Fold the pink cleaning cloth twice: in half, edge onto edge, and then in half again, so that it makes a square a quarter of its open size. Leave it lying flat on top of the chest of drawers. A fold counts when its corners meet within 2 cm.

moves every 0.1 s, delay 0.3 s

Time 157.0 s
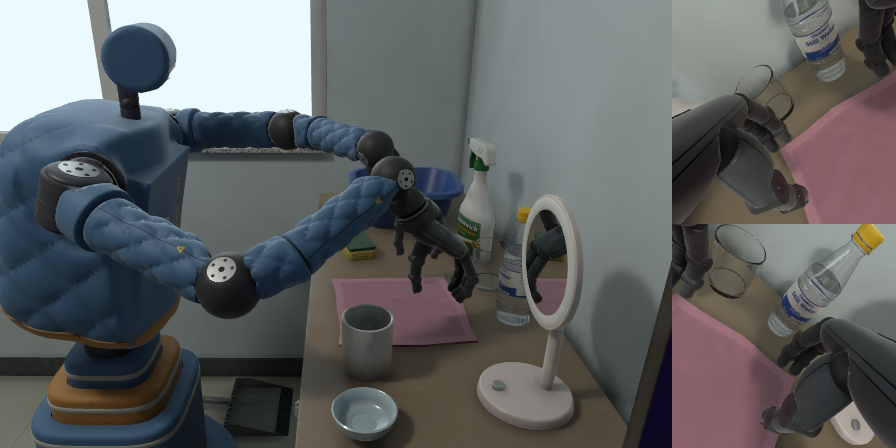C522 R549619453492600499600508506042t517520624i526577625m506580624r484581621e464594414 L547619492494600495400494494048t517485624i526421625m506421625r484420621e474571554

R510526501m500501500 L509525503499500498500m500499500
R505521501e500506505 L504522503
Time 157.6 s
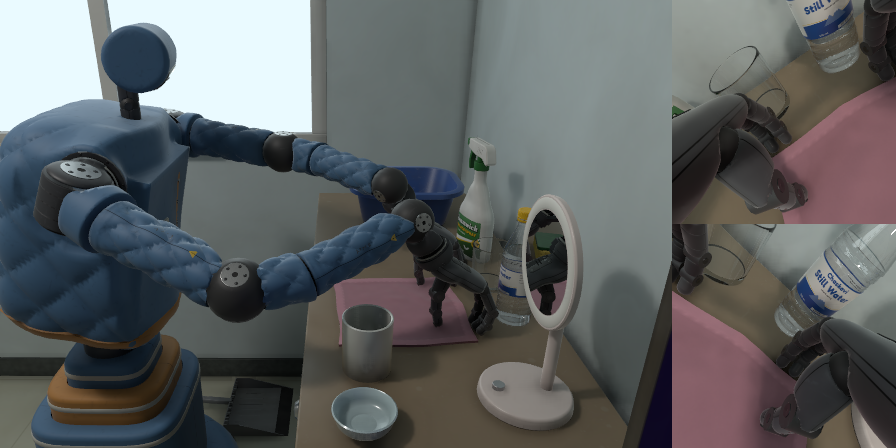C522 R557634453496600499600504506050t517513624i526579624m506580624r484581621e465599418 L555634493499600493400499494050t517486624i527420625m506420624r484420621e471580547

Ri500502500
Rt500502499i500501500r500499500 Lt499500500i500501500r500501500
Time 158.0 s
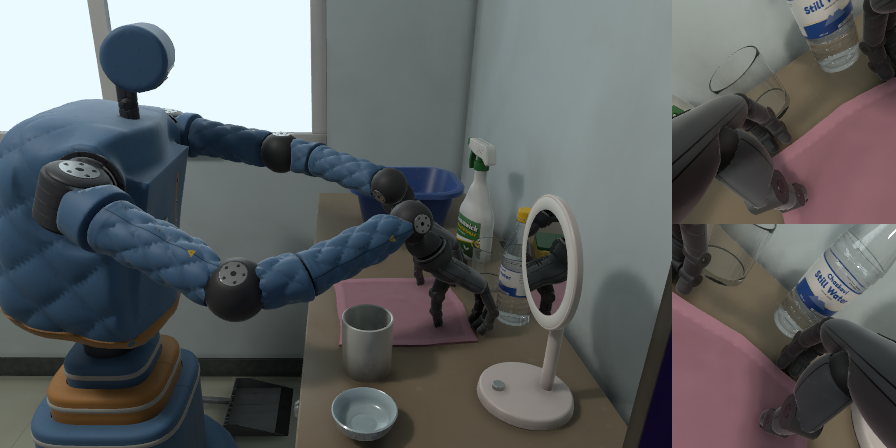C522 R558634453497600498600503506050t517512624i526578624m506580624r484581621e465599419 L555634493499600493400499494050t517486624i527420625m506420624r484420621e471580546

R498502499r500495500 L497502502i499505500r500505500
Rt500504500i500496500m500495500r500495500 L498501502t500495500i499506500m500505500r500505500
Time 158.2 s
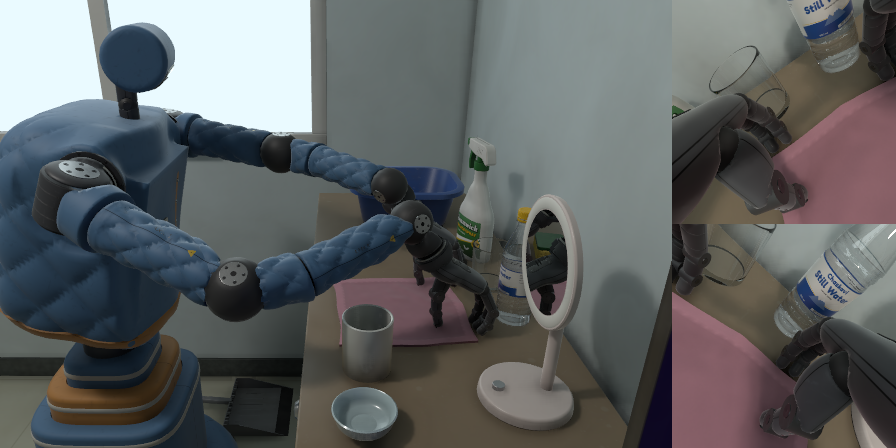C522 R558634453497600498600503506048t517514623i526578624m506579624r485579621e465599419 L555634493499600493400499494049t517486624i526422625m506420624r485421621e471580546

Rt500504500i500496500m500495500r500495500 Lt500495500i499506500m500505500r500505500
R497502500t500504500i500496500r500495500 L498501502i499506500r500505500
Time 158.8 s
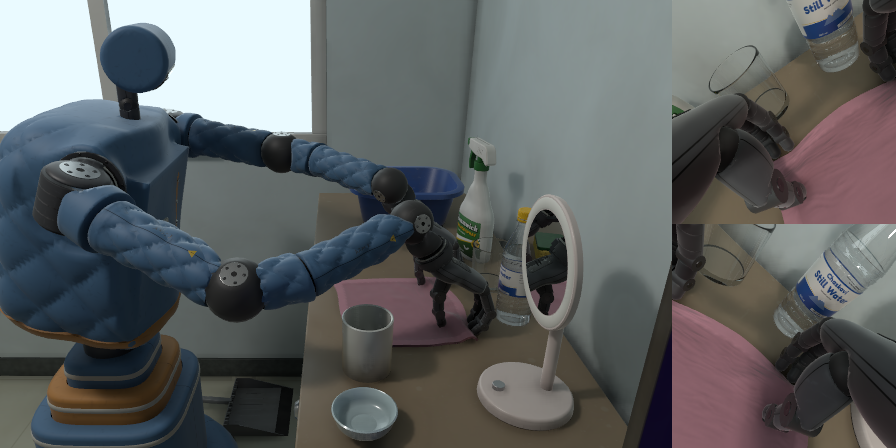C522 R558634453497600498600503506037t517519624i526574624m506570624r485570621e465599419 L555634493499600493400498494035t517483624i525432625m506430624r485431621e471580546

Rt500505500i500496500m500495500r501494500 Lt500493500i499507500m500505500r500505500
R498501500t500505500i500496500m500495500r501494500 L498502502t500493500i499506500m500506500r500505500
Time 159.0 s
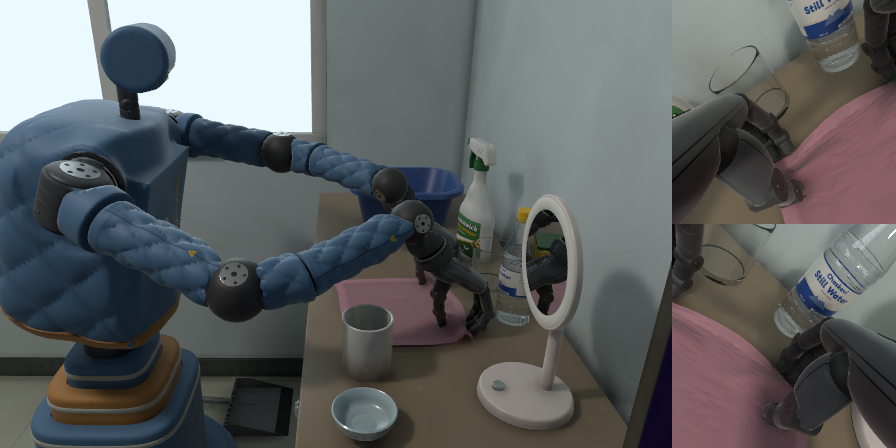C522 R558634453497600498600503506032t517521624i526572625m506567624r486566621e465599419 L555634493499600493400498494030t517481624i525436625m506432625r486434621e471580546

Rt500506500i500495500m500495500r501494500 Lt500494500i500505500m500505500r500505500
R499502500t500506500i500495500m500495500r501494500 L498503502t500492500i499507500m500505500r500505500
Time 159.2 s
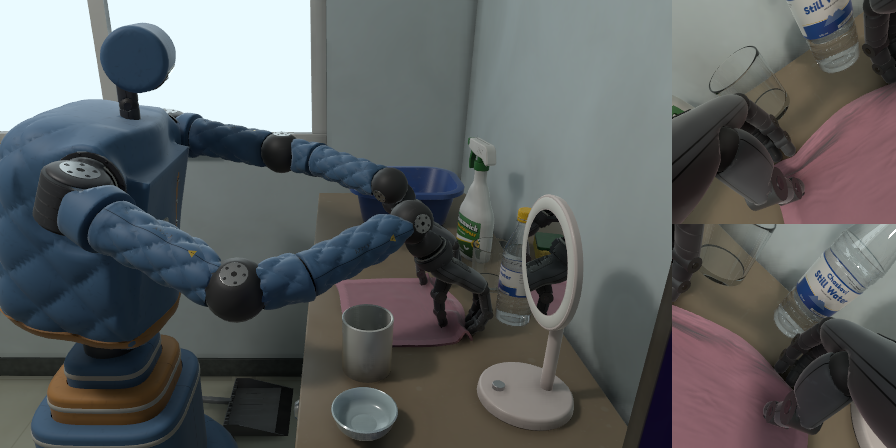C522 R557634453497600498600503506029t517522624i526571625m506564624r486562621e465599419 L555634493499600493400498494024t517478624i525440625m506435625r486437621e471580546

Rt500506500i500495500m500495500r501494500 Lt500498500i499507500m500506500r500506500
Rt500507500i500495500m500495500r501494499 Li499508499m500505500r500506500
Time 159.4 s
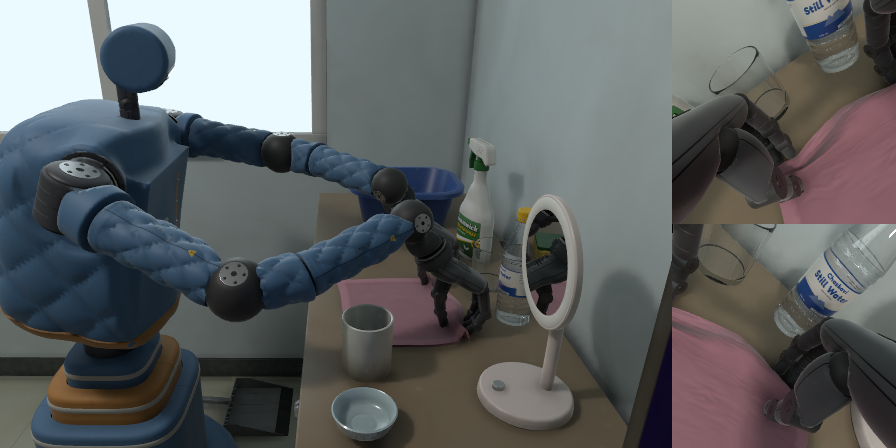C522 R557634453497600498600503506024t517524624i525568625m506561624r486558621e465599419 L555634493499600493400499494019t516476624i524443625m506439625r486440621e471580546

Rt500507499i500495500m500495500r501494499 Lt500500499m500506500r501506500
Rt500508499i500495500m500495500r500495500 L498502502m500506500r501506500
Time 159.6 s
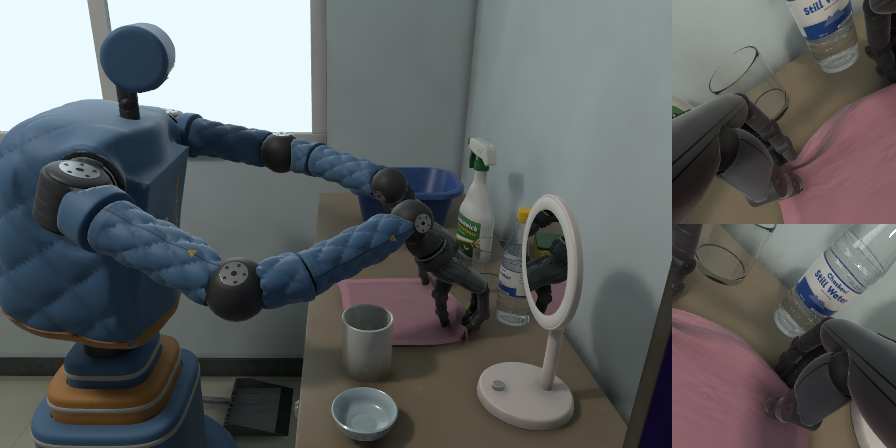C522 R557634453497600498600504506018t517526624i525565625m506558625r487555622e465599419 L555634493499600493400499494014t516474624i524446626m506442625r487443621e471580546

Rt500508499i500495500m500495500 Lm500506500r500506500
Ri500495500m500495500 Lm500506500
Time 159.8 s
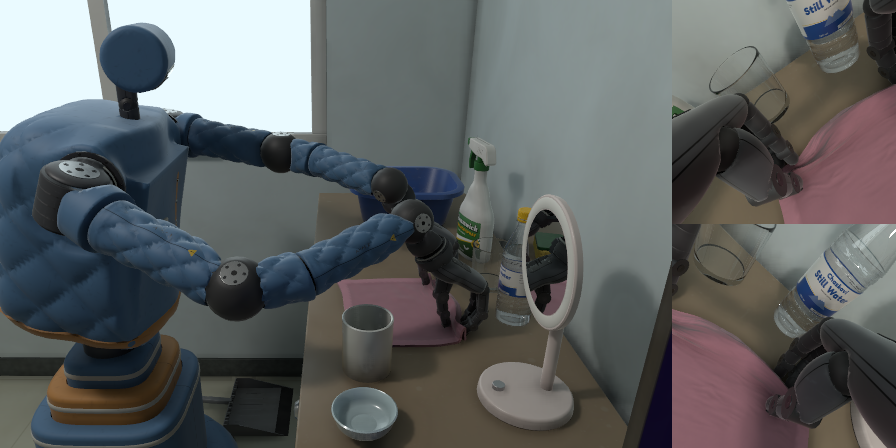C522 R557634453496600498600504506013t517529624i525562625m506555625r487551621e466598419 L555634493499600493400499494011t517475624i524451624m506445625r487447621e471580546

R498501500t500501500i500495500m500495500 Lt502481496i499507497m500504497
Ri499494500 Lt503467489i499516493m500507495
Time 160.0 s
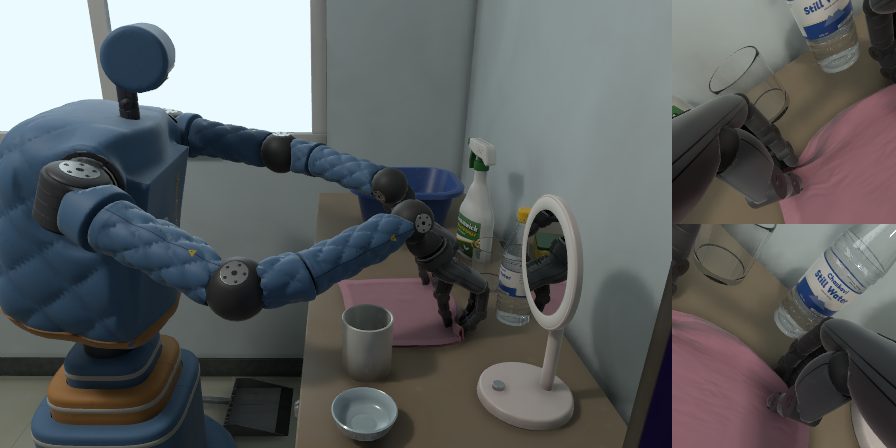C522 R558634453496600498600504506007t517532624i525559625m506552625r487548621e466598419 L555634493499600493400499494009t517475624i524452624m506449625r487451622e471580546

Ri499494500 Lt505459482i498521489m500509493
Ri499493499 Lm500510494
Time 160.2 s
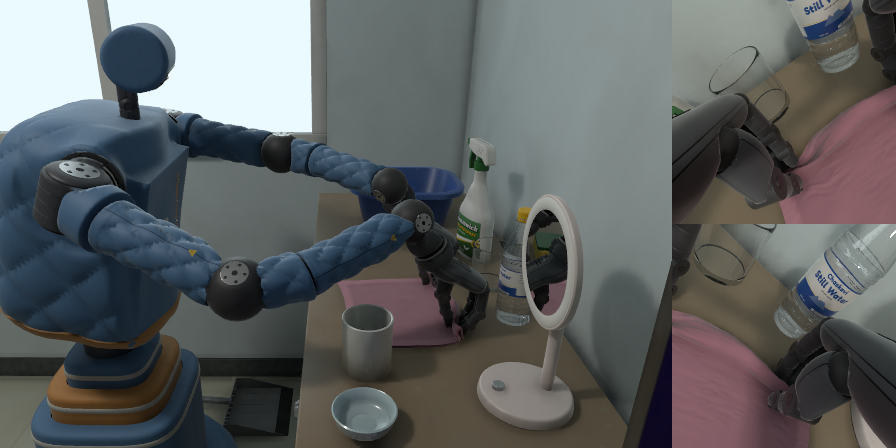C522 R557634453496600498600504506005t516533624i524556625m506551626r487548621e466598419 L555634493499600493400499494005t517473623i523453624m506451625r487453621e471580546

R498502500t501505499i500497499m500497498 Lt505462482i498521488m500511494
Rt502521493i499489495m500493496
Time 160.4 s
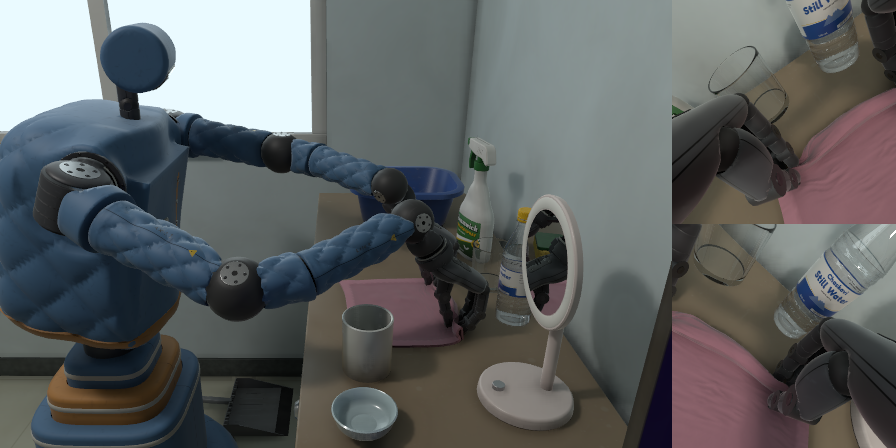C522 R558634453497600498600503506004t516531624i524554626m506550626r487548621e466598419 L555634492499600493400499494000t516468623i523453624m506451624r487453621e471580546

Rt504535486i499482491m500489494 Lt506462482m500512494
Rt506543479i498478488m500487492
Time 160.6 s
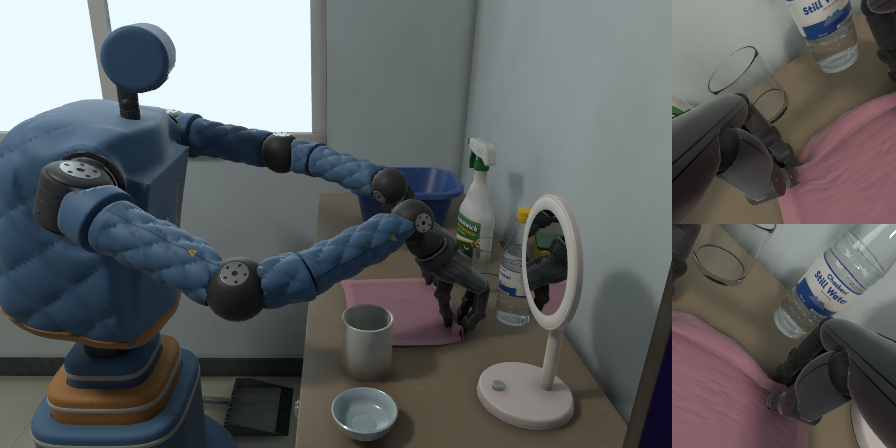C522 R558634453497600498600503506003t516531624i524551625m506549626r487548621e466598419 L555634492499600493400499494000t516468623i523453624m506451624r487453621e471580546

R498502499 L498502503
hold
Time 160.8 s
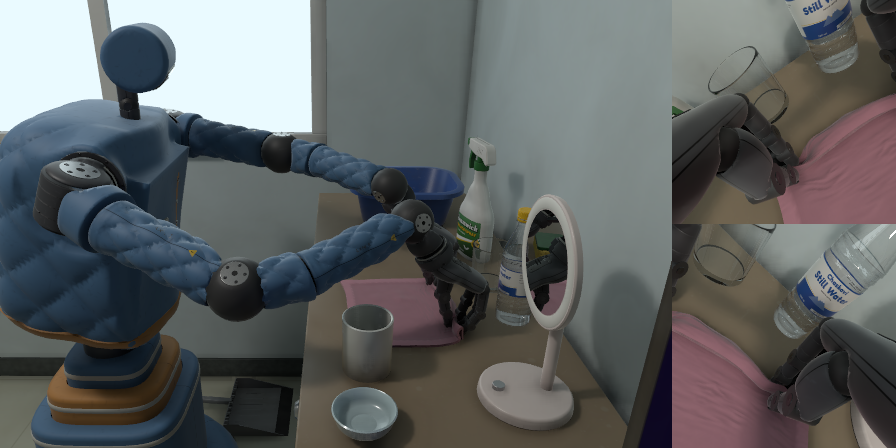C522 R558634453497600498600503506001t516532624i524550625m506549625r487548621e466599419 L555634492499600493400499494000t516467623i524452624m506451624r487453621e471580546

hold
R491491498501500500500 L490491503499500501500
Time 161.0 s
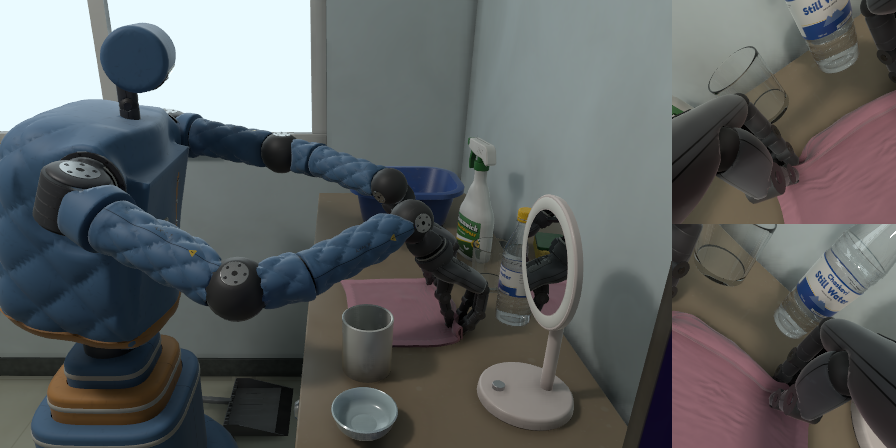C522 R557634453497600498600503506000t515535624i524550625m506550626r487548621e465599419 L555634492499600493400499494000t516467623i524452624m506451624r487453621e471580546

R484481498 L482480504
R478472498501500501500 L476472503499500501500m500513494
R473470498 L471470501
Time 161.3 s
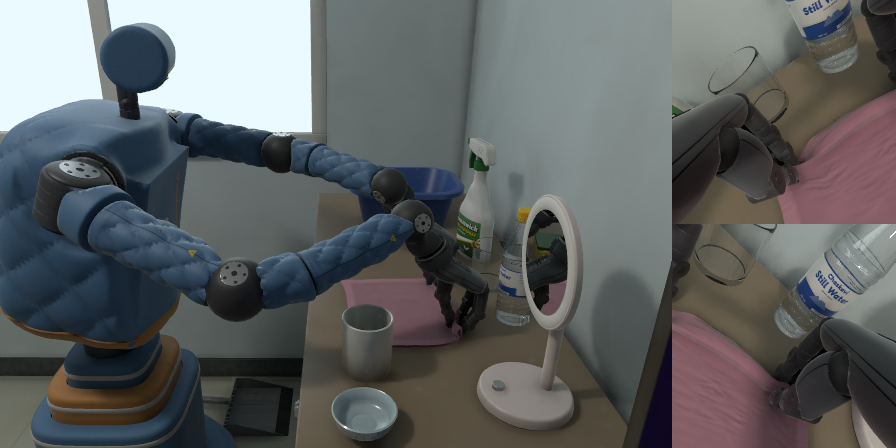C522 R557634453497600498600504506000t515535623i524551625m506550626r487548621e465599417 L555634492499600493400499494000t516466623i524452624m506451624r487453621e472580549

R469477497500501502500 L466477499501500503500m500513493
R466486498500501504500 L463485499502500504500t506463482e502489512
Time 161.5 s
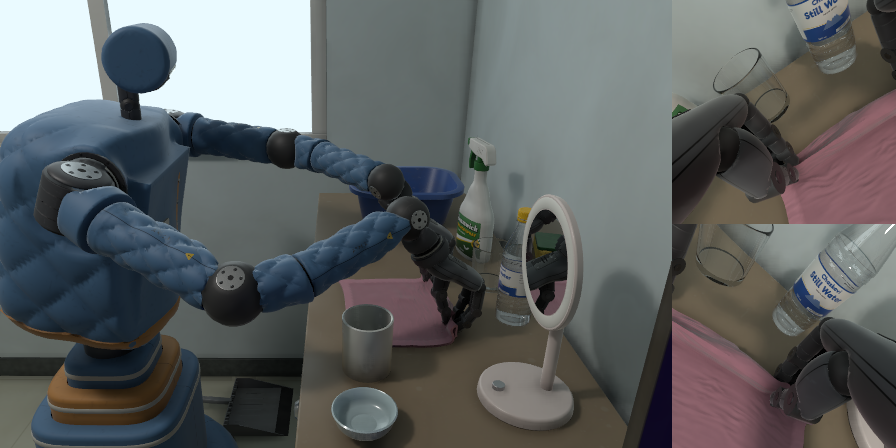C522 R553630453496600499600504506000t515535623i524551625m506550626r487548621e463598414 L551629493499600492400498494000t516466623i524452624m506451624r487453621e474577557

R465494498500500505500 L463494499502500505500e502492508
R465500498500500506500 L464500498503500506500
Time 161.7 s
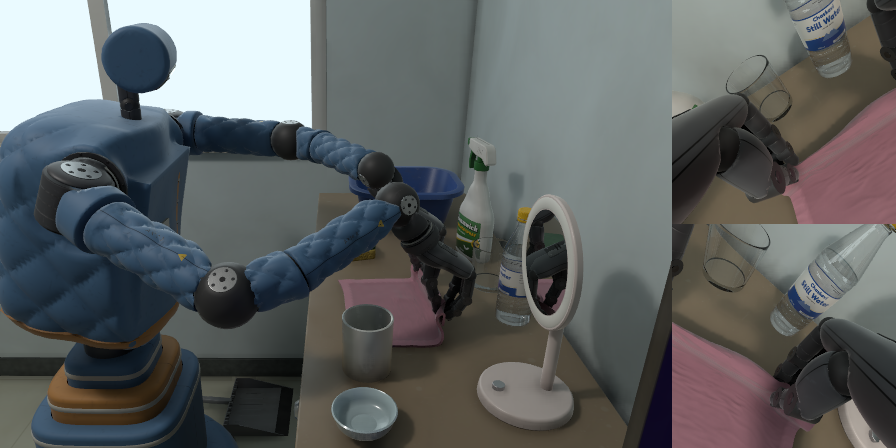C522 R547623452496600500600504506000t515535623i524551625m506550626r487548621e461597410 L545623492498600492400497494000t517466623i524452624m506452625r487453621e475574561

R469507498500500506500 L468508498503500507500
R474511497500500505500 L472511498503501506500t506463481
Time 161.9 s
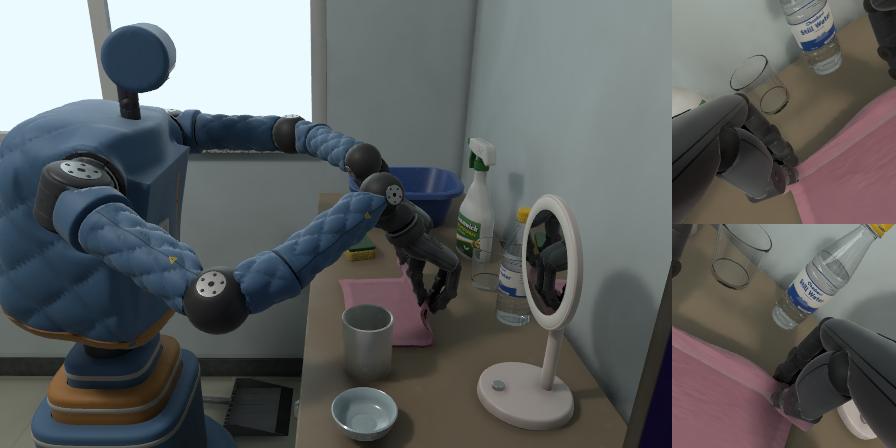C522 R540621452493600500600507505000t515535623i524550625m506550626r487548621e458597406 L537621492495600493400495494000t517466623i524452624m506452625r487453621e476571564

R478514498499500505500 L478514500502501506500
R484514499499500504500 L483515500502500505500
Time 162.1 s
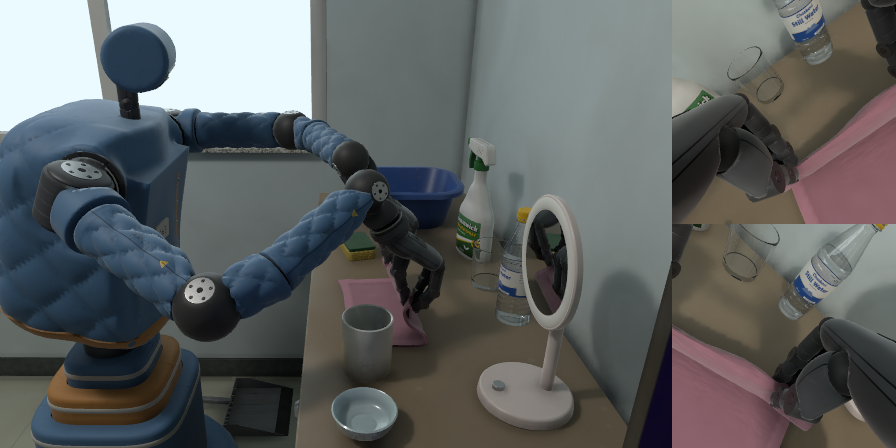C522 R533622451489599500599511505000t515535623i524550625m506550626r487548621e456599403 L529622491490599496401490494000t517466623i524452624m506452625r487453621e476572564

R491509500500500503500 L490510501
R496502501 L495503501501500501500
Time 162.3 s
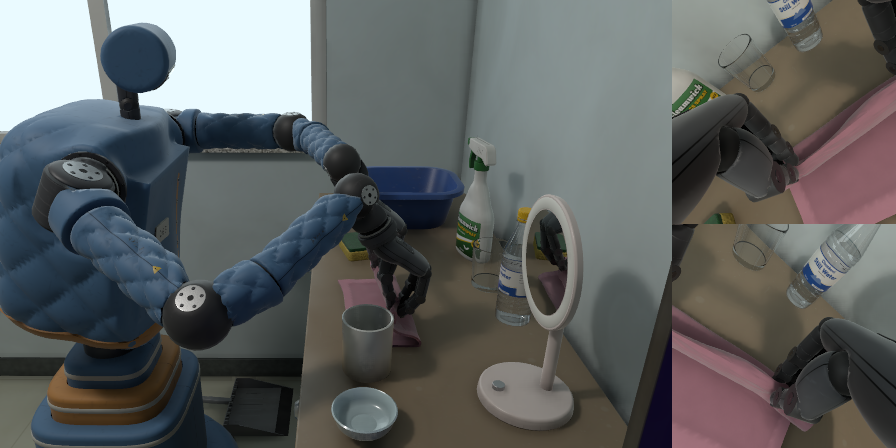C522 R528626451486599500599514506000t515535623i524550625m506550626r487548621e453600401 L524625490486599498401486494000t517466623i524452624m506452625r487453621e476573564

hold
hold
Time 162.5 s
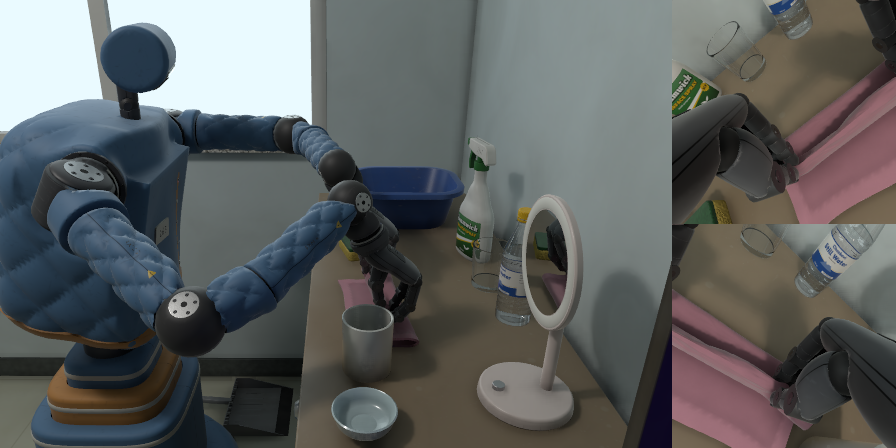C522 R525629450483599499598517506000t515535623i524550625m506550626r487548621e452601400 L520629490483599498402483494000t517466623i524452624m506452625r487453621e476575564

hold
R503499500499499500500 L505499500501499500500
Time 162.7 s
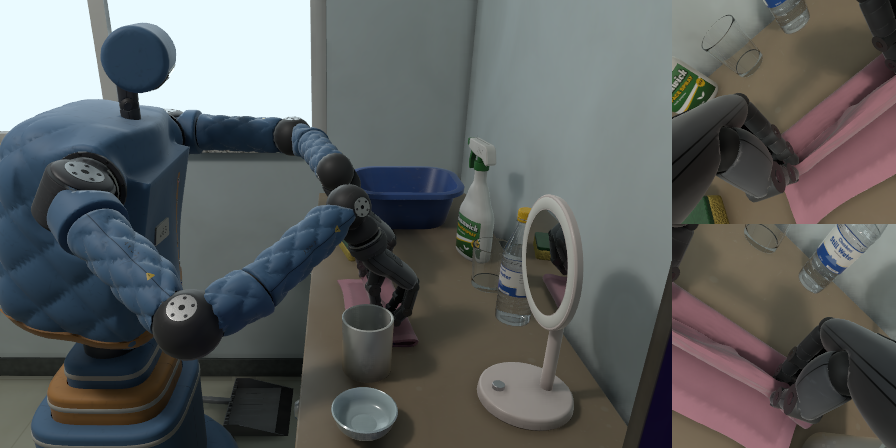C522 R524629451482598500598518506000t515535623i524550625m506550626r487548621e452601400 L520629490483598498402483494000t517466623i524452624m506452625r487453621e476575564

R506499500498498499500 L509500500501498500500
R504499501498498499500 L507500501
hold
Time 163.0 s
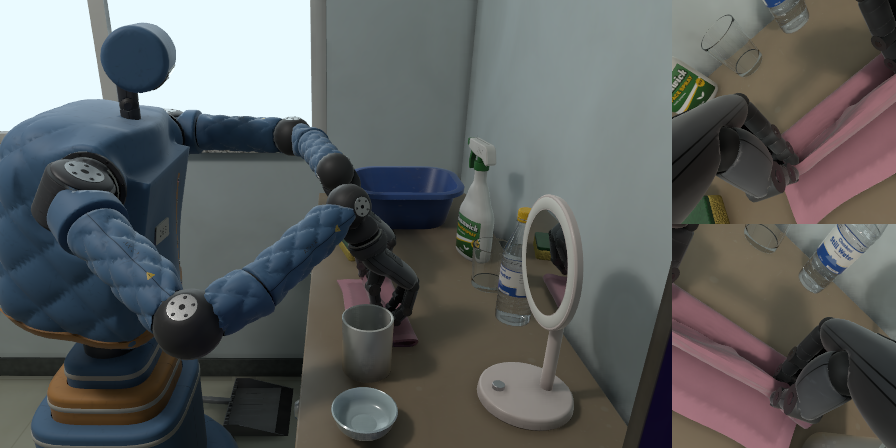C522 R525629450482598500598518506000t515535623i524550625m506550626r487548621e452601401 L520629490483598499402483494000t517466623i524452624m506452625r487453621e476575564

hold
hold
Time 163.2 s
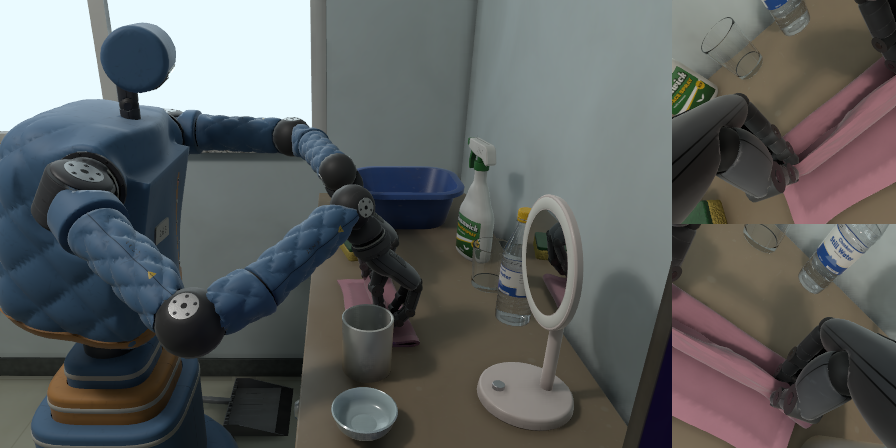C522 R526629450482598499598518507000t515535623i524550625m506550626r487548621e453601401 L522629490484599498402484494000t517466623i524452624m506452625r487453621e476575563

L499499501502498502500
hold
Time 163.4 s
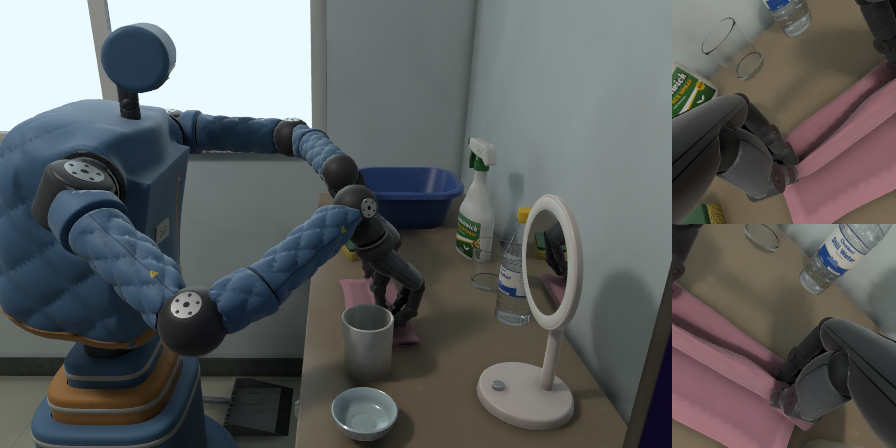C522 R526629450482598499598518508000t515535623i524550625m506550626r487548621e453601401 L523629490484599498402484494000t516466623i524452624m506452625r487453621e476575563

hold
hold
hold
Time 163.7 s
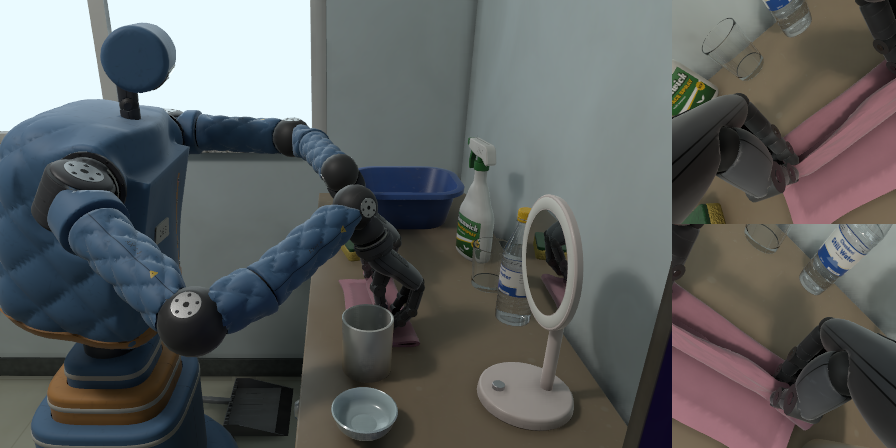C522 R526629450481598499598519508000t515535623i524550625m506550626r487548621e453601401 L523629490484599498402483493000t516466623i524452624m506452625r487453621e476575563

R498498502499499498500 L500499501502497502500
R498498503498499497500t507539480 L500499501503497502500t505464483m500512493
R498498503498499497500t505530487i499486493m500492495r500504500 L499499501503497502500t504472489i499515493m500505496r500496500
Rt503511496i500502499m500504498r499511501 Lt502489497i500498499m500493499r499489501
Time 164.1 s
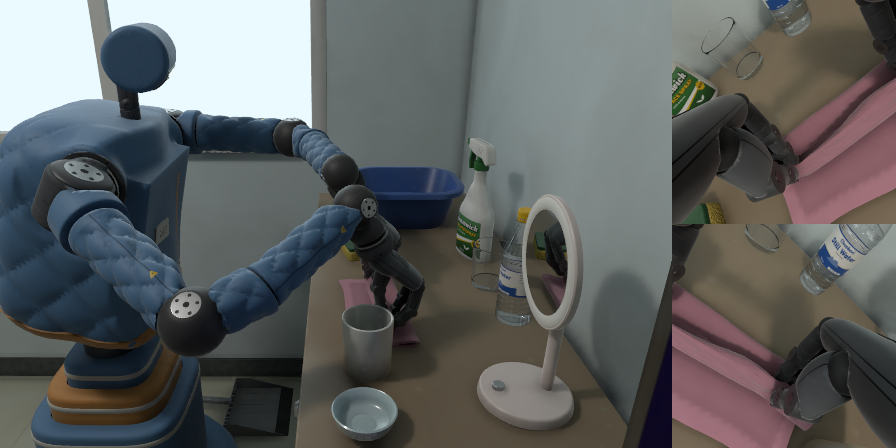C522 R526629450481598499598519508000t515535623i524550625m506550626r487548621e453601401 L523629490483599498402483493000t516466623i524452624m506452625r487453621e476575563

Rt502497500i501511500m500511499r499514500 Lt500503500i501486501m500487500r499486500
Rt501494500i501512499m500512499 Lt500506501i501488500m500486500r499491499
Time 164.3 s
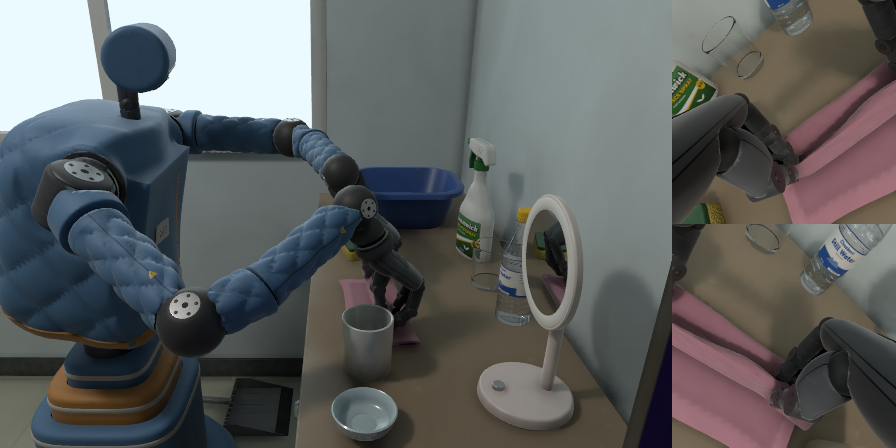C522 R526629450482598500598518509000t515535623i524550625m506550626r487548621e453601401 L523629490483599498402483493000t516465623i524452624m506452625r487453621e476575563

Rt501492501i501510499m500510499r499506499 Lt500508501i501488499m500489499r499493499
Rt500495501i500505500m500504500 L499498500t500504501i501495500m500495500
